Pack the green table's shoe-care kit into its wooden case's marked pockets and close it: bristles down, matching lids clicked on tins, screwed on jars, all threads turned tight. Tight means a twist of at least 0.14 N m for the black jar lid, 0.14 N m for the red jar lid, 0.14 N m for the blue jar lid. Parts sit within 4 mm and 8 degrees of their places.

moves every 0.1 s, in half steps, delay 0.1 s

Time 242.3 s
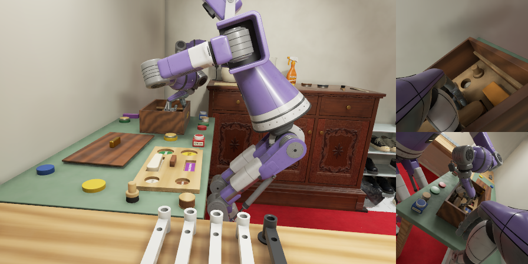C517 R477542631500600500491500400026t515526624i524567626m506567625r490540566e548495657 L476576566499600502599502489045t517494624i521435627m503434626r490460566e462522498

hold
hold
L504472500t501500500i499502500
L504440500t501501499
L504410502t502501499i500501500
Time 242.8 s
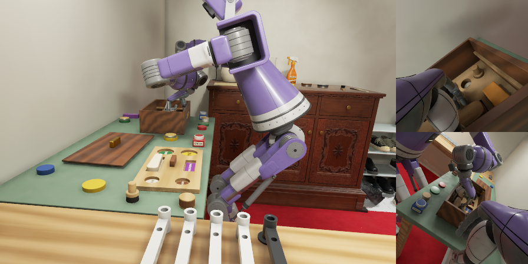C517 R477542631500600500491500400026t515526624i524567626m506567625r490540566e548495657 L476574566499600502599502489044t514493625i521434627m503434626r490460566e462522498

L502402500t501500500i500498500e489452513
L500414500e487438513
L498434500t499498501i500498500m500499500e489438511
L500464500t499498500i500498500m501499500e494460506
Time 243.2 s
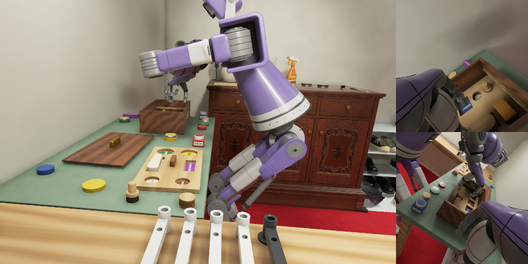C517 R477542631500600500491500400026t515526624i524567626m506567625r490540566e548495657 L477553566498600502599502489044t516494624i521434627m503434626r490460566e459509501

Lt499498500i500498500
Li500498500
Lt500499500i500498500
Li500498500
